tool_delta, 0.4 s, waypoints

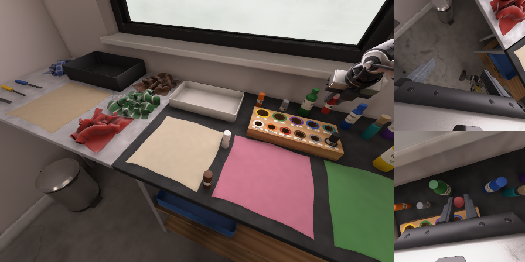R 474 320 474, 22 86 46, 90 0 -43, 23. L -472 230 110, -8 97 25, 95 0 31, 110. Base. Head -8 45. Camera 437, 0 71 71, 100 0 0

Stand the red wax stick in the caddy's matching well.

R392396440504499492498 L500500500 B500500500
